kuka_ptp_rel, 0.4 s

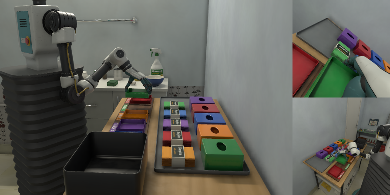R joints -6 6 128 -22 -97 44, 342 -329 107, 0 0 -100, 64 -77 0, 96, tips 15 -19 119, 21 111 122, 4 110 123, -12 109 120, -28 103 103. Torso joints 399. Base. Camera -649 -1381 486, 68 68 -28, 71 -71 -1

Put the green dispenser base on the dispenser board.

PTP_REL {A1 -0.70, A2 0.77, A3 0.65, A4 0.71, A5 -0.02, A6 0.68}
SET_base({forward 1.3, left 0.6, turn_left 0.02})
